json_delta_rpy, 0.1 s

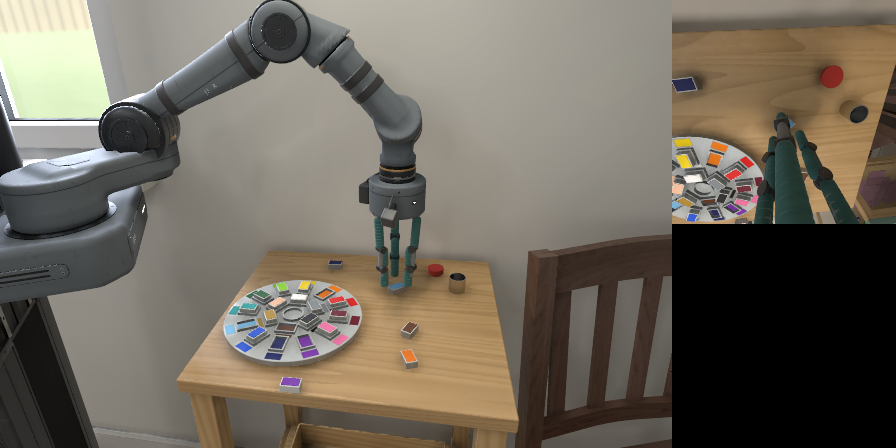R 602 -18 36, -1 0 -100, 97 22 -1, 35. Base. Camera 307 -753 500, 22 89 -41, 97 -26 -4

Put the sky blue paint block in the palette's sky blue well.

{}
